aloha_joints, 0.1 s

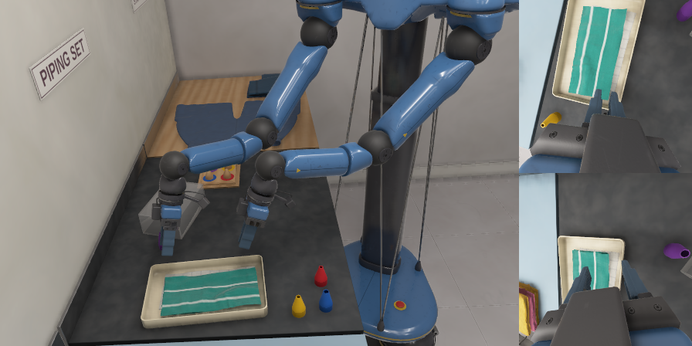R joints 15 44 60 5 -82 30, 739 -371 914, 38 -1 -93, -65 -71 -26, 57. L joints -36 44 60 -2 -80 -19, 637 -185 919, 35 -21 -91, -79 -58 -17, 16. Torso joints 656. Base. Camera 1372 336 1692, -72 -45 -53, -49 87 -6
[-0.636, 0.768, 1.040, -0.037, -1.394, -0.335, 0.17, 0.260, 0.761, 1.045, 0.085, -1.428, 0.523, 0.61, 0.656, 0.000, 0.000, 0.000]

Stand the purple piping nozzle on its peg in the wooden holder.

[-0.636, 0.768, 1.041, -0.037, -1.394, -0.335, 0.17, 0.298, 0.756, 1.049, 0.125, -1.462, 0.331, 0.64, 0.656, 0.000, 0.000, 0.000]
